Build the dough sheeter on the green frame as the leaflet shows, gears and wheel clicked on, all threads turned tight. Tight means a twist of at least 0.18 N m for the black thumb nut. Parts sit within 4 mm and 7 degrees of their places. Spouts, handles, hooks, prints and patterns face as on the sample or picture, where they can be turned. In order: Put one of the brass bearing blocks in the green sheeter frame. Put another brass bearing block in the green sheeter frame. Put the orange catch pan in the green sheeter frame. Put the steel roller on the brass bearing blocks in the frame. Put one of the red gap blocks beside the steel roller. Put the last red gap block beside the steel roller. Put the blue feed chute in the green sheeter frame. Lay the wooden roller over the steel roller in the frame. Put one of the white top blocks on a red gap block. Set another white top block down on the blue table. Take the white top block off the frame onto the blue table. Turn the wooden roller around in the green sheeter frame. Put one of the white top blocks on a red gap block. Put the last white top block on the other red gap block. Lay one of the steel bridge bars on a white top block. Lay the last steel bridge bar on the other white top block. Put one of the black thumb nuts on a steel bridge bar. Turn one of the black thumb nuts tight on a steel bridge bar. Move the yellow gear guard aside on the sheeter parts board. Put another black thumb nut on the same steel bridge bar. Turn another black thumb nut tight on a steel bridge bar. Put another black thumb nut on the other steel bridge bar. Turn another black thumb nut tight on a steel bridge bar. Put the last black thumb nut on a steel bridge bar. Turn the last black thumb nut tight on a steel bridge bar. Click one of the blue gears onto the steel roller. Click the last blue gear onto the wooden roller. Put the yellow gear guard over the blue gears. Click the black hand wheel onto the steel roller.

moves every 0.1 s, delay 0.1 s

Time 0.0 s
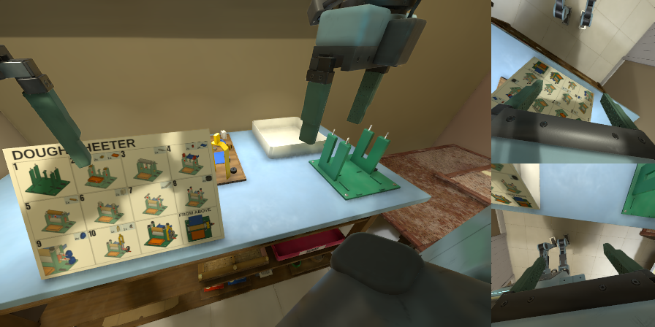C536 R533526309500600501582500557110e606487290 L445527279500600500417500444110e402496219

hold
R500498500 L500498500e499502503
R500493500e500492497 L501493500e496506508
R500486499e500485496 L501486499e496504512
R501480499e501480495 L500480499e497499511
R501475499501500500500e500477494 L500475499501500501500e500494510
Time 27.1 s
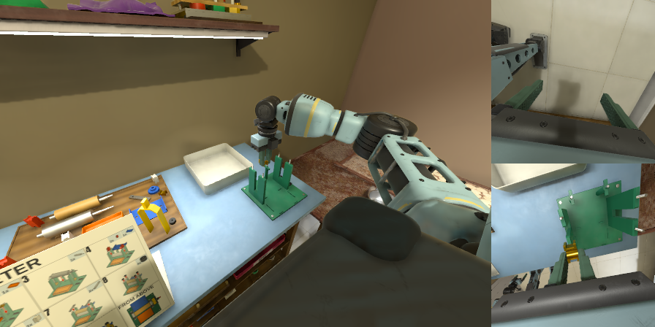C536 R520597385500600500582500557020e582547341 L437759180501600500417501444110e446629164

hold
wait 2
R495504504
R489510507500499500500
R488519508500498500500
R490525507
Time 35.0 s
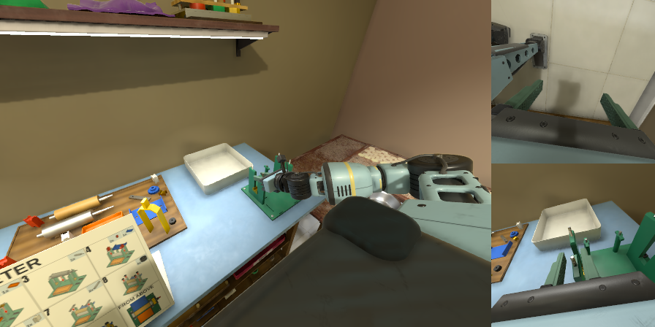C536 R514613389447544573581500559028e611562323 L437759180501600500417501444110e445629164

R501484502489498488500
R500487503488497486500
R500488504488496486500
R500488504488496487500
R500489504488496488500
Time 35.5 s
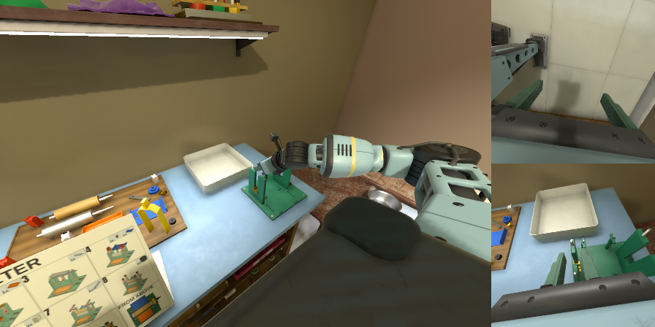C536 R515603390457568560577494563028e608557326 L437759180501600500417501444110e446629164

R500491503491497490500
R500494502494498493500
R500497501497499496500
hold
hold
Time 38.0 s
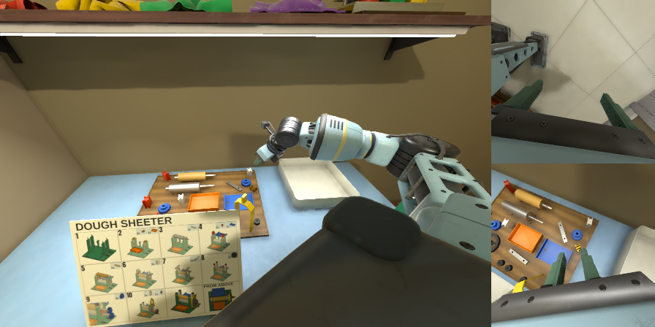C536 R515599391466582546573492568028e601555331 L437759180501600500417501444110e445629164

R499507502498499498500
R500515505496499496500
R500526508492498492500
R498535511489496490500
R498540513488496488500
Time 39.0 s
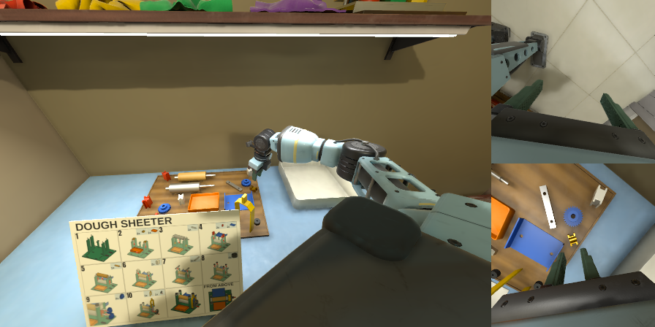C536 R513630401491599512562497578028e576564341 L437759180501600500417501444110e446629164

R500525506492497493500
R500516503496499496500
R502509501498500498500
R501506500
R500503500
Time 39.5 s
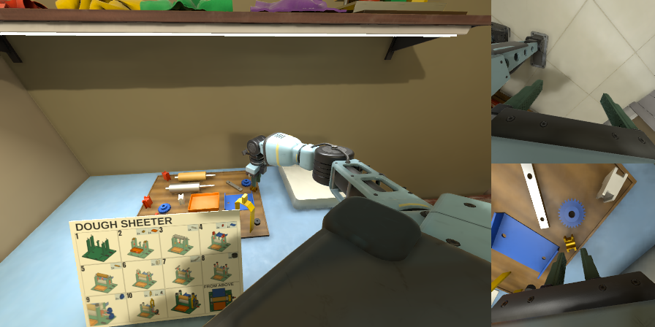C536 R514640402500600500559500581028e560569343 L437759180501600500417501444110e446629164

R500502500
hold
hold
hold
R499506499500499500500
R498513499500498499500
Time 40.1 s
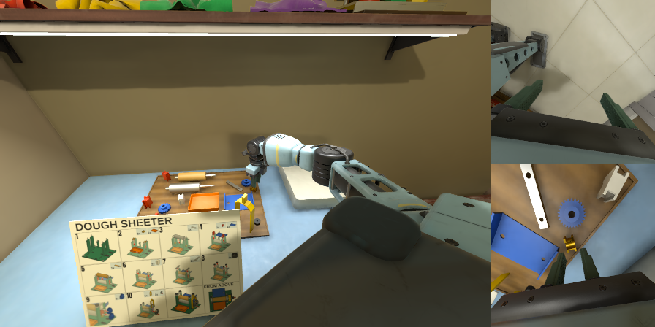C536 R513641402500600500559500581028e560569343 L437759180501600500417501444110e446629164

R498517499
R499516499500499500500
R500512500
R500508500
hold
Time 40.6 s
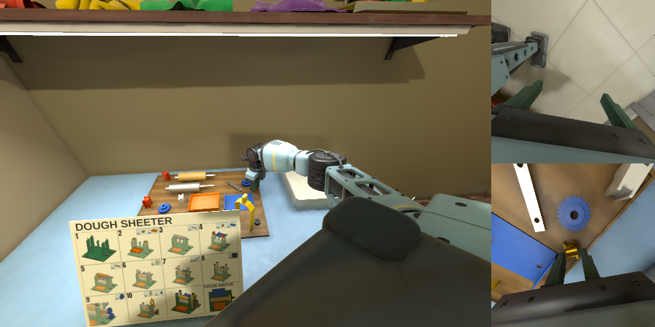C536 R513649402500600500557500582028e557573342 L437759180501600500417501444110e446629164

hold
R500500500500500500487
hold
hold
hold
R500500500500500500493
R500500500500500500504
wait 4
R500493500500501500500
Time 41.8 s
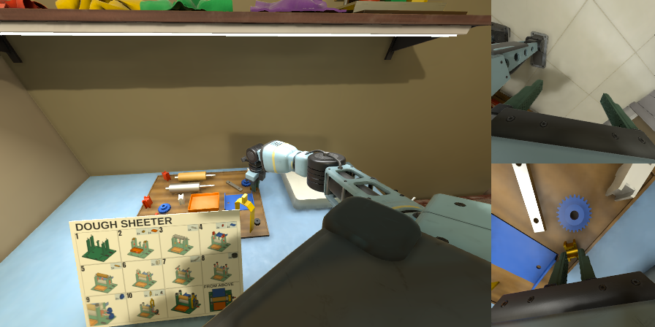C536 R513650402500600500557500582020e556573342 L437759180501600500417501444110e446629164

R500484500
R503472501500503500500
R506462502500505500500
R512456504499507500500e517477503
R517455505499507500500e517477502
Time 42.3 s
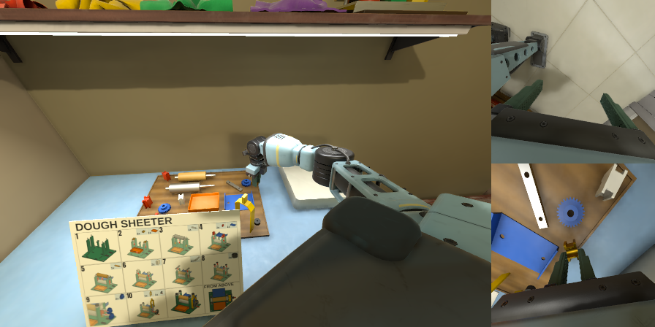C536 R514638402500600500561500579020e561568343 L437759180501600500417501444110e446629164

R522457506500507500500e519480500
R525459508500507500500e519482499
R529463509500507500500e517483499
R532465509500507500500e517485498
R535464511500507500500e515485498
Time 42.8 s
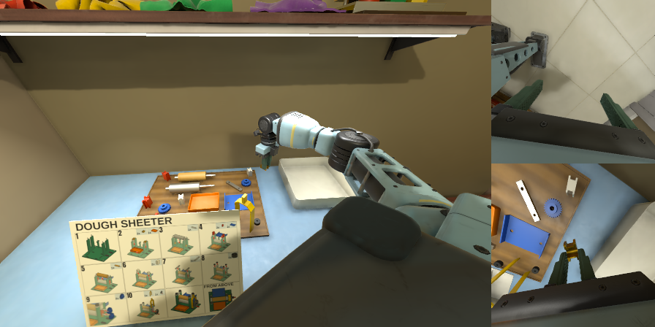C536 R527616406500600500571500570020e571558344 L437759180501600500417501444110e446629164

R536469511499507499500e512487498
R534472511500507500500e510488498
R531475510501506500500
R523481507500504500500
R514490504500502499500
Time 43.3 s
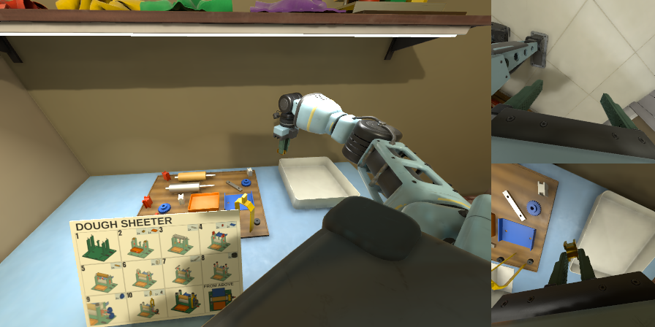C536 R545599412499600500580500560020e578551342 L437759180501600500417501444110e445629164

R506495503
hold
hold
hold
B499500496
B496500487
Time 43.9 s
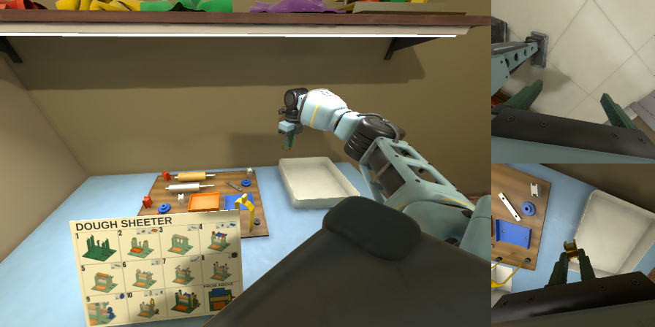C536 R549596413500600500581500559020e578549342 L437759180501600500417501444110e445629164

B491501473
B486501460
B483501448
B480502439
B478503432
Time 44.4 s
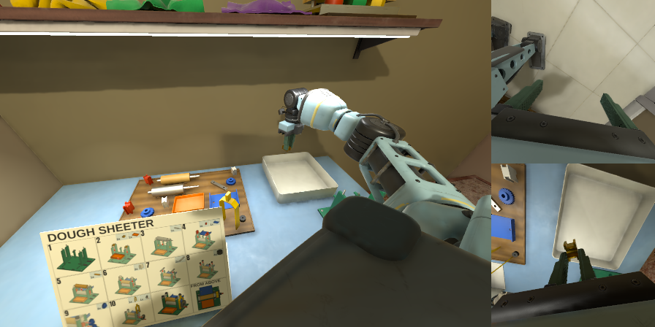C536 R549596413500600500581500559020e582549339 L437759180501600500417501444110e444629165

B477503428
B477503427
B478503430
B480502435
B482502443
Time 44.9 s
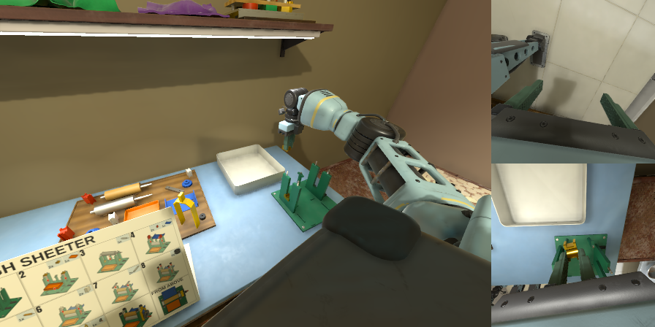C536 R549596413500600500581500559020e578549342 L437759180501600500417501444110e445629165

B485501452
B489501465
B493501479
B497500492
hold
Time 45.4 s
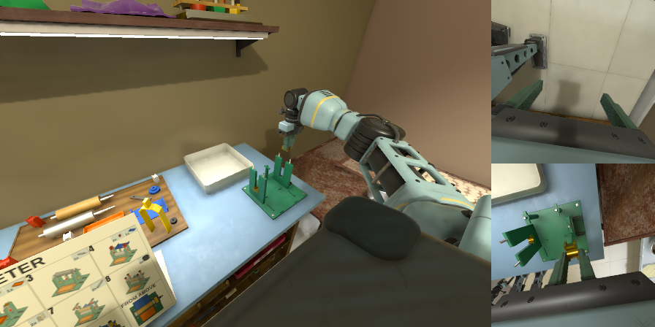C536 R549596413500600500581500559020e578550343 L437759180501600500417501444110e445629165

hold
hold
hold
R500500500
R499507501
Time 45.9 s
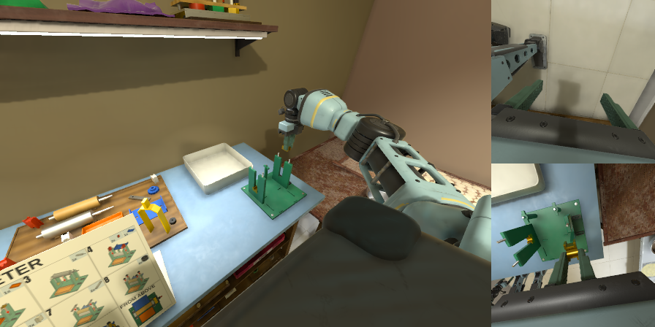C536 R549596413500600500581500559020e578549342 L437759180501600500417501444110e445629164

R498514502
R497520502
R497522502
R499519501
R500512501
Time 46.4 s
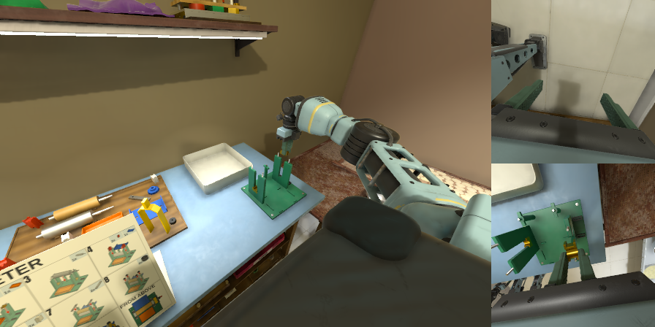C536 R548605414500600500581500559020e577554343 L437759180501600500417501444110e445629164

R500506500
R500503500
hold
R500501500
hold
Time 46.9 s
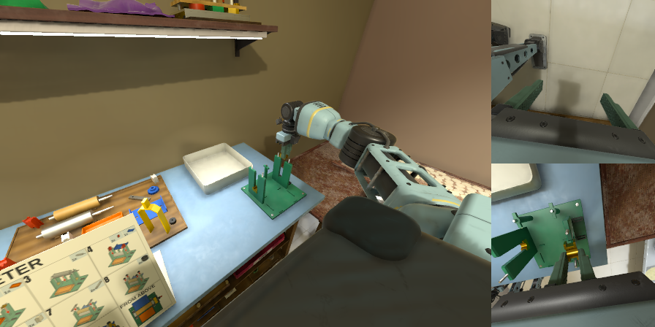C536 R548608414500600500581500559020e577554343 L437759180501600500417501444110e445629164

hold
R500500500
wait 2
R500501499
R500503499500499501500
R501504499
R501505500
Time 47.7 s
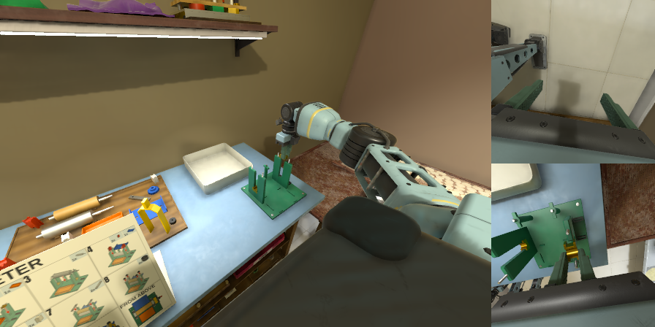C536 R548609414500600500580500559020e577555342 L437759180501600500417501444110e445629164

R500505500
R499505500
R500505500
R500505500
R500503500
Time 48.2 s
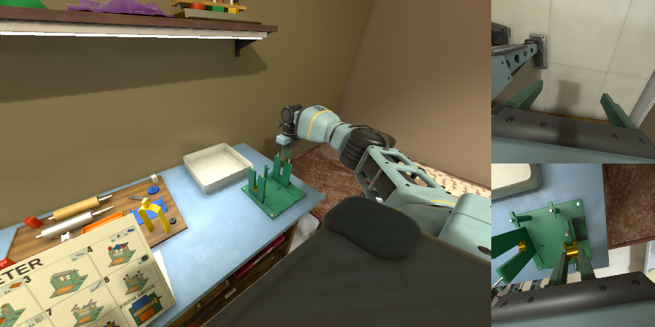C536 R548612414499600500580500560020e577556342 L437759180501600500417501444110e445629164

hold
hold
R500506500500500500508
R500514500500500501500
R499522500503500503500
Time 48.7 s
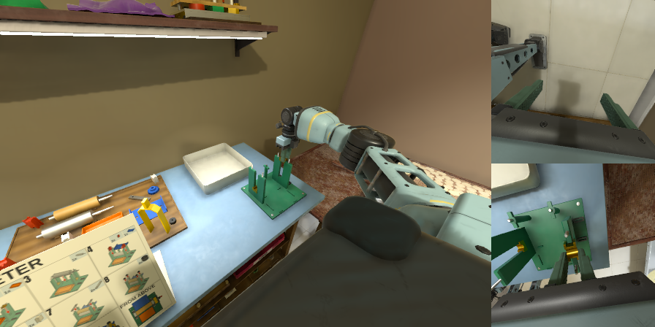C536 R548615414499600500580501560020e577558342 L437759180501600500417501444110e445629165

R499525499506500505500
R500517499510500508500
R499507500513500510500
R499501499515500511500e538497483
R499501499515500512500
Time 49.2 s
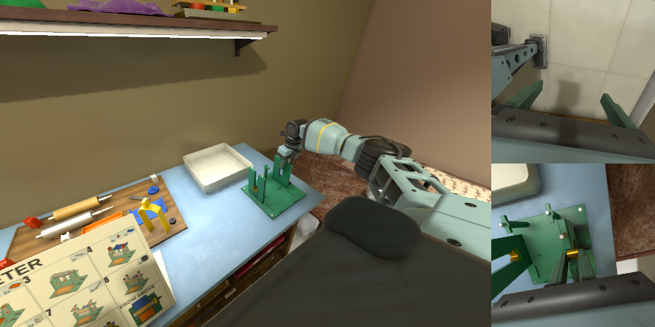C536 R548623414488598515580500559020e589561337 L437759180501600500417501444110e445629164

R499501498514500512500
R499501498514500511500
R499500498514500511500
R499500498514500512500
R499500498514500511500
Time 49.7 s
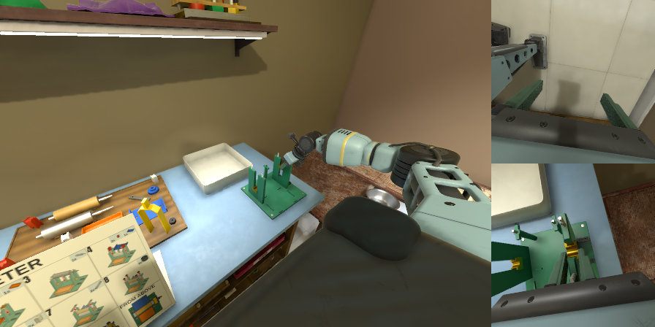C536 R548623414469585543581500559020e605560328 L437759180501600500417501444110e445629164

R499501498514500511500
R499501498514500511500
R499500498513500511500
R498500498510500508500
R498501498506500505500
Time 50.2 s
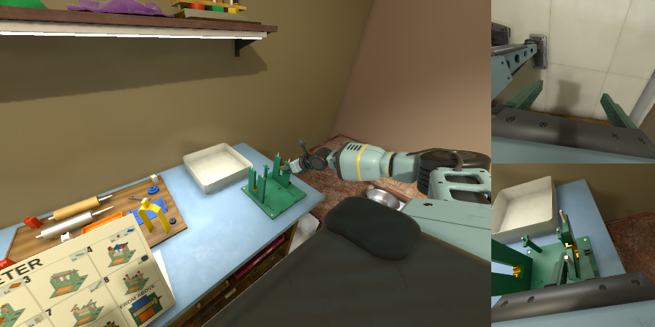C536 R548623414453562564581500559020e613559321 L437759180501600500417501444110e445629164

R498502498504500504500
R498502498504500504500
R497502498504499504500
R497502498504499504500
R497506498504500503500
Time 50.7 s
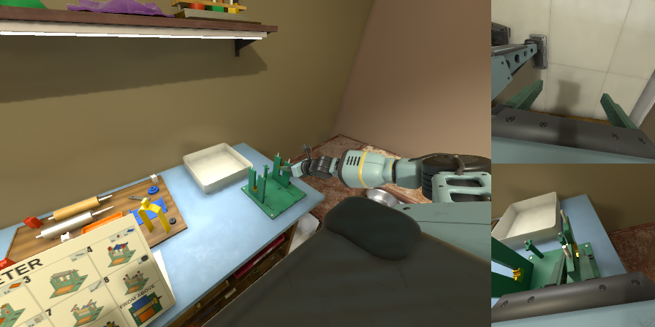C536 R548623415448550570581500559020e615562319 L437759180501600500417501444110e445629164

R497513497503500503500
R497518497503499504500
R497520497503499503500
R497521497502500502500
R497521497
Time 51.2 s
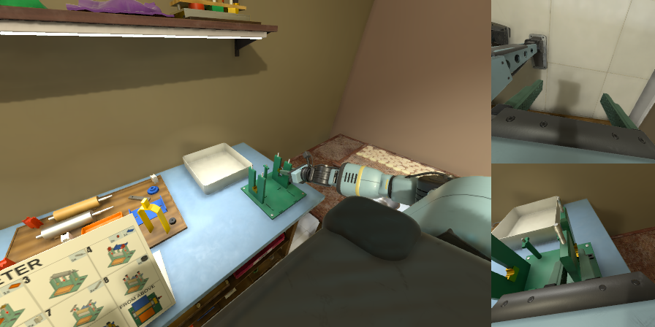C536 R548631415447542573581500559020e614576314 L437759180501600500417501444110e445629164

R497519497
R497515497
R496512497
R497510497
hold
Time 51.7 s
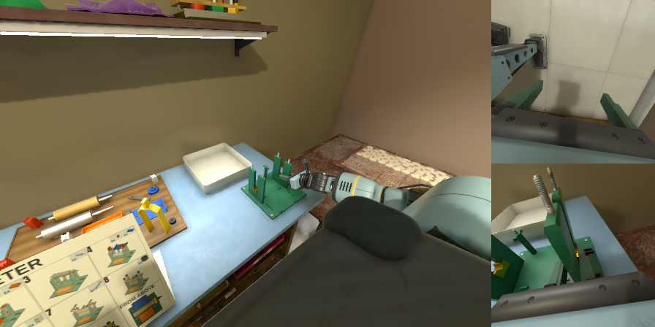C536 R548637415447541574581500559020e612581314 L437759180501600500417501444110e445629165

R497509497498499500500
hold
hold
R500500500500500500500
hold
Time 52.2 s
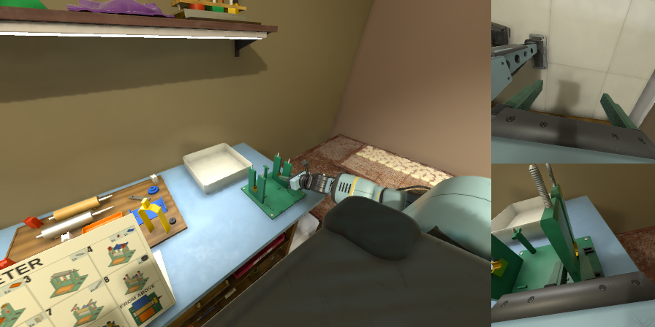C536 R548638415446541574581500559020e612582314 L437759180501600500417501444110e445629165

hold
R499500500
R500500500
hold
hold
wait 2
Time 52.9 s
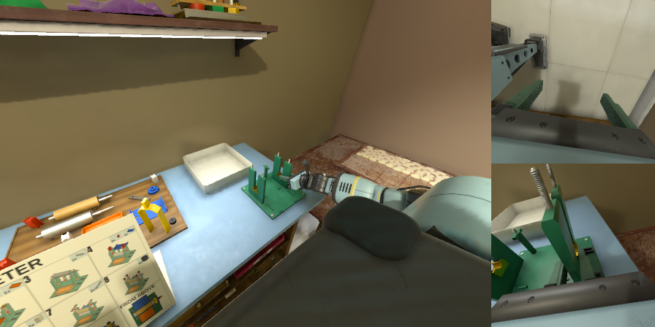C536 R548638415446541574581500559020e612582314 L437759180501600500417501444110e445629164

R500500500
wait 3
R500500500500500500510
R500500500500500500508
hold
hold
R500499500
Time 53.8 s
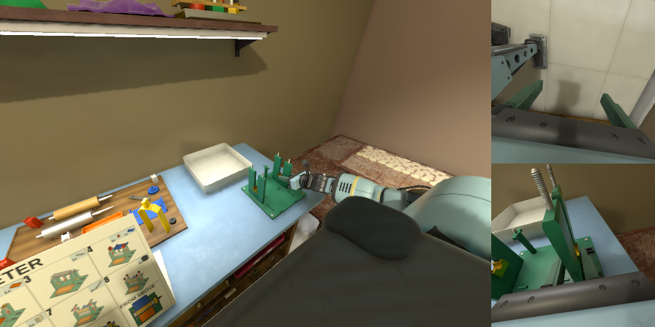C536 R548637415446541574581500559028e612582314 L437759180501600500417501444110e445629164

R498495498498500500500
R497486498
R499471499
R501457500
R501450501
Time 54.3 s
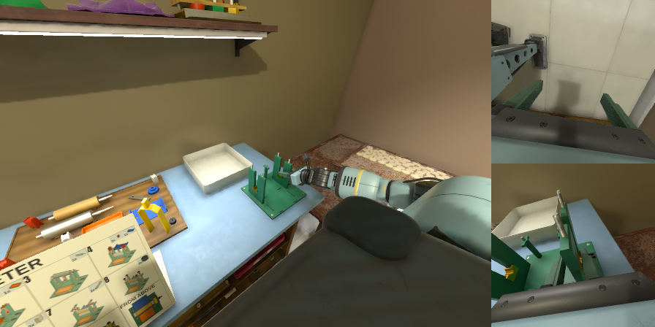C536 R548628414446542573581501559028e614576315 L437759180501600500417501444110e445629164

R499453501500499499500
R498467500499498498500
R500481500499499496500
R501488500499499495500
R500489499499498495500
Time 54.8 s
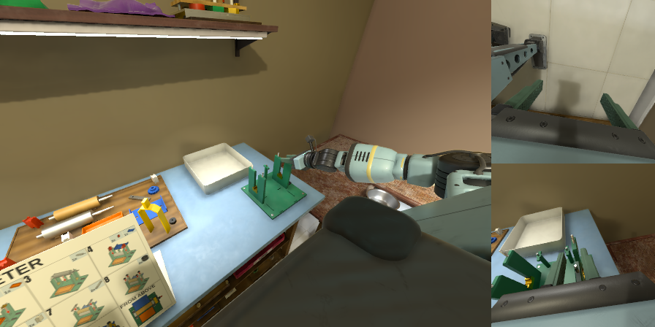C536 R547609414447545572580498560028e618557316 L437759180501600500417501444110e445629164

R498487499498498495500
R492486497497496490500
R486484494496494486500
R481486490495492484500
R479489489495492484500
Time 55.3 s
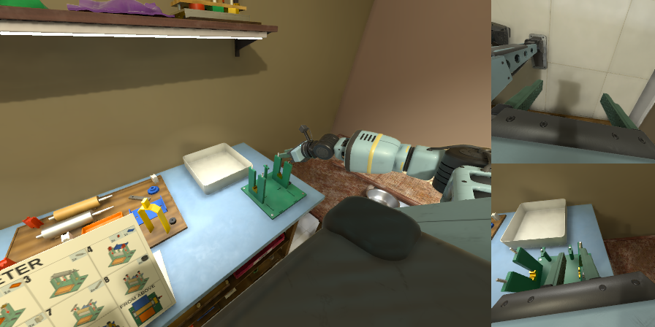C536 R542601412452560564572486568028e617556318 L437759180501600500417501444110e445629164

R477493489495492484500
R477496489494491484500
R476498488494491485500
R477499488494491485540e476510519
R477500488494490485540
